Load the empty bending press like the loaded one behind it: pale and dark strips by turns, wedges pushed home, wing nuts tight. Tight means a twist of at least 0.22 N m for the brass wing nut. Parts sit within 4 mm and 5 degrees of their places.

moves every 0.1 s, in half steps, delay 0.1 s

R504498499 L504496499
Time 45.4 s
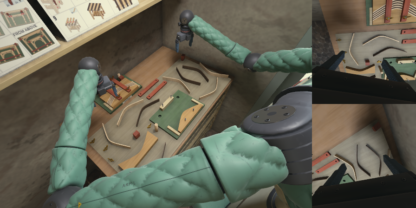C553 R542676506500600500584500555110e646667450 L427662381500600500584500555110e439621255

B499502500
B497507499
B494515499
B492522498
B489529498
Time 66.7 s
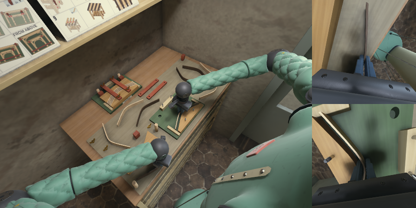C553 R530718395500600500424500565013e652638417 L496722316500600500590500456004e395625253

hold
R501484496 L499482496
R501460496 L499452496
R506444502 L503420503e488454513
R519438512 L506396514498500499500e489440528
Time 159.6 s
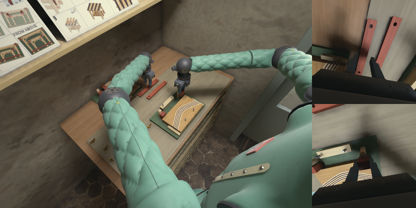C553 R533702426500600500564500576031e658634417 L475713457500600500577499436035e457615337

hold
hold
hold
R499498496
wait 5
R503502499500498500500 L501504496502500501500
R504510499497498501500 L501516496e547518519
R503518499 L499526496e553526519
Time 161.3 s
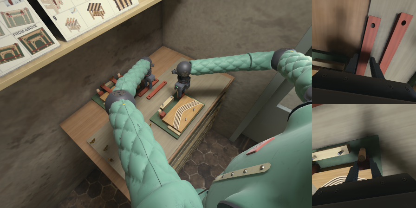C553 R533710426500600498564501577031e658637416 L475722457500600500577500436035e462620338

R501508496
R501504498
L501496496
hold
hold
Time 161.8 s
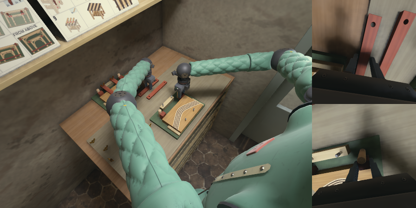C553 R533712426499600499564501577031e658637416 L476723457500600500577500436035e463621338

hold
R501504498500500500513 L499496496500500500464
hold
hold
hold
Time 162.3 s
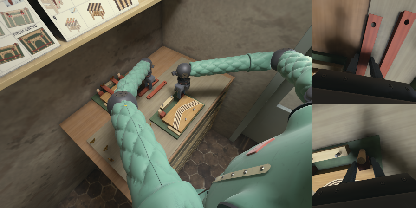C553 R533712426500600498564502577044e658637416 L475724457500600500577500436027e463622338

R499484496 L500478494
R499462496 L499452496
R499442497502498501500 L506422487e488462505
R499434502503494499500 L518402470
R500440508503474499500 L527410454500516500500
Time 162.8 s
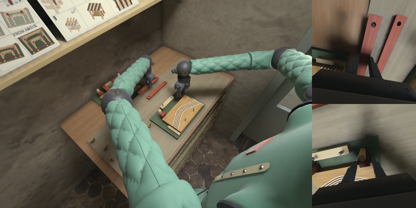C553 R533706426499600499563501577044e658635416 L476715457500600500577500436027e457616337

R497454510503440499500 L532442445500542500500
R498464512503416499500 L544468432498562499500e466482481
R497466516500408500500 L556482415498570499500e463484478
R498466520498408499500 L565486399498572499500e460488473
R496462520500408500500 L569486394500572500500e464490474
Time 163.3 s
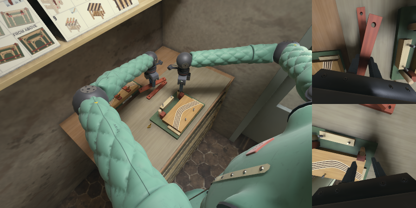C553 R533695430500600500513500599044e658628420 L486702441500600501546501411027e440604329

R497460518502406501500 L572486391500574500500e468488475
R497462516503406499500 L570488392498572499500e475490480
R497468516501418498500 L567488393498572499500e480492483
R496472513500434500500 L570488392498574499500e487490489
R498484508500458500500 L566488397497574501500e492492493
